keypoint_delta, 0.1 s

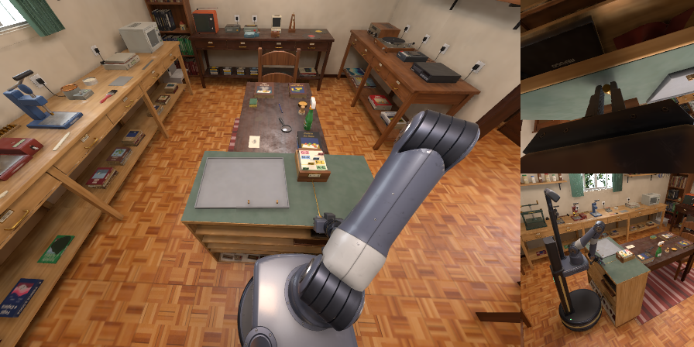R 264 714 319, 1 77 64, -100 -1 2, 15. Base. Head 1 51. Camera 1598, 0 78 62, 100 0 0

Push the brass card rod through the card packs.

R500501509495499500507499500 B500500500 E500499
